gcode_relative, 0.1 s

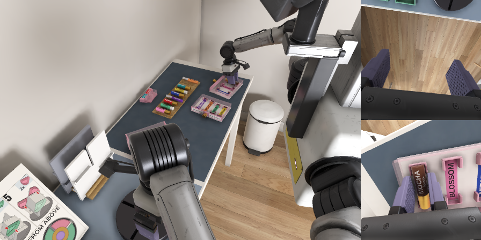R 244 -660 27, -26 13 -96, 45 89 0, 24. L 401 299 364, 2 0 -100, -32 -95 0, 94. Base. Camera 322 538 834, 13 -72 -68, -99 -16 -1

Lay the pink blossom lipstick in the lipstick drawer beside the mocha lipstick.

T1 G91 G1 X0.0 Y0.0 Z3.0 A0.0 B0.0 C0.0 S33.3
